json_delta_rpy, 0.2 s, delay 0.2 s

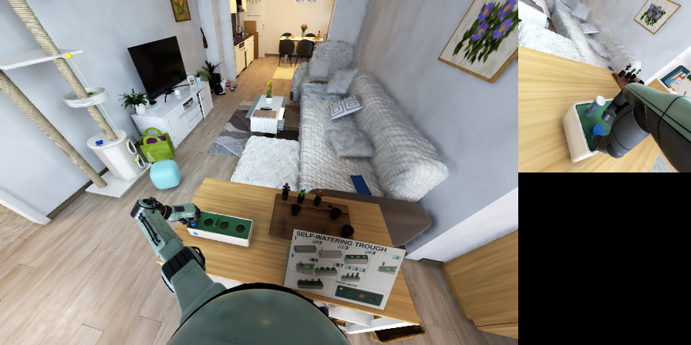R 610 346 116, 2 -9 -100, 47 -88 9, 22, tips 20 28 148, 21 84 150, 8 54 78, -14 51 69. Base. Camera 138 0 930, 71 0 -70, 0 -100 0

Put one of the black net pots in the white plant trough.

{"arm": {"position": {"x": 6.7, "y": -40.3, "z": 16.1}, "rotation": {"roll": 0.7, "pitch": -0.1, "yaw": -1.9}, "grip": 0.40, "thumb": {"thumb_x": 0.3, "thumb_y": -5.9, "thumb_z": -0.4}, "index": {"index_x": -0.6, "index_y": 7.3, "index_z": 0.0}, "middle": {"middle_x": 0.0, "middle_y": -0.5, "middle_z": 3.3}, "ring": {"ring_x": 0.0, "ring_y": -1.0, "ring_z": 2.7}}}
